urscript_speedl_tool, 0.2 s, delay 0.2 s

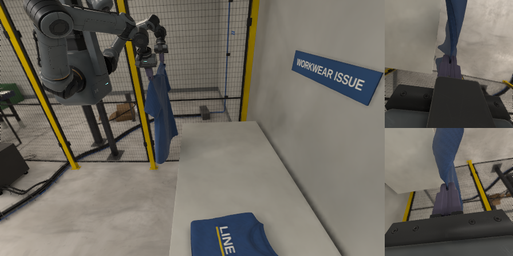R -233 241 987, 0 94 35, -100 0 0, 3. L -231 241 1393, 0 94 -35, -100 0 0, 3. Base. Camera 1713, -2 49 87, 100 5 0

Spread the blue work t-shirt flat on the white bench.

speedl(in_tool([0.000, 0.000, 0.000, 0.00, 0.00, 0.00]), a=5) # right
rq_move(255) # right
speedl(in_tool([0.000, 0.000, 0.000, 0.00, 0.00, 0.00]), a=5) # left
rq_move(254) # left
set_base([0.000, 0.000, 0.00])
